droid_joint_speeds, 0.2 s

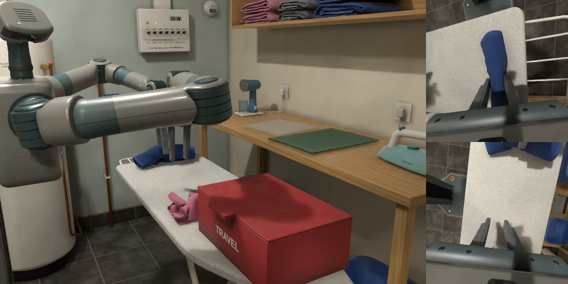R joints 99 36 -89 121 -80 84 -5, 500 -97 992, 0 14 -99, 100 0 0, 39. L joints 105 46 -109 115 -79 67 -115, 546 182 933, 0 -22 -98, 0 98 -22, 37. Torso joints 663. Base. Camera 38 -1261 1369, 44 86 -25, 89 -46 -2

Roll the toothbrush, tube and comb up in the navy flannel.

[0.00, 0.00, 0.00, 0.00, 0.00, 0.00, 0.00, 0.70, -0.06, 0.14, -0.01, 0.00, 0.03, -0.11, -0.17, 0.73, 0.000, 0.000, 0.000, 0.00]
